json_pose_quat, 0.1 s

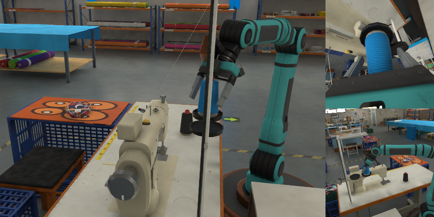R 636 146 345, 57 9 -82, -16 99 0, 94. Camera 1287 816 640, -55 -76 -33, -81 58 1
{"arm": {"position": [0.636, 0.146, 0.345], "rotation": [0.301, -0.077, 0.950, 0.024], "gripper": 0.094}}

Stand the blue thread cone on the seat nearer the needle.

{"arm": {"position": [0.636, 0.146, 0.346], "gripper": 0.110}}
